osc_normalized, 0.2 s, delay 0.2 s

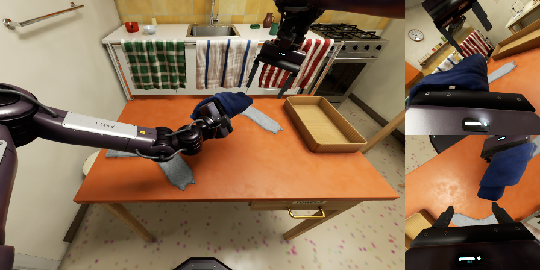R 585 -195 1101, -6 20 -98, 42 90 15, 90. L 575 -108 1047, 73 -68 2, -42 -48 -77, 6. Base. Head 0 46. Camera 137 -1 1358, 69 0 -72, 0 -100 0

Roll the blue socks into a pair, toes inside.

[-0.027, -0.068, -0.008, 0.116, -0.017, 0.123, -0.64, -0.014, 0.012, 0.007, -0.147, 0.148, -0.021, 0.91, 0.000, 0.000, 0.000, 0.000, 0.000]
